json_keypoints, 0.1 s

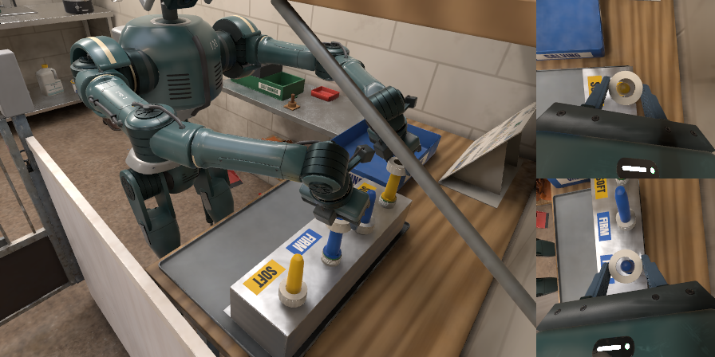R 629 -64 241, -5 54 -84, 99 10 1, 54. L 631 207 244, 16 52 -84, 96 -28 0, 54. Base. Camera 844 -551 690, -52 62 -58, 75 67 5
{"right": {"points": [635.4, -129.1, 342.0, 592.7, -67.9, 241.1, 666.0, -60.4, 241.6]}, "left": {"points": [612.2, 144.3, 344.5, 666.2, 196.3, 243.8, 595.6, 217.2, 243.7]}, "base": [0.0, 0.0, 0.000]}

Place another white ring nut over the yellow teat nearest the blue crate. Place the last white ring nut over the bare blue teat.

{"right": {"points": [635.4, -129.2, 310.0, 597.6, -67.4, 209.2, 661.1, -60.8, 209.5]}, "left": {"points": [612.0, 144.2, 313.4, 661.5, 197.7, 212.8, 600.3, 215.9, 212.6]}, "base": [-0.1, 0.1, 0.000]}
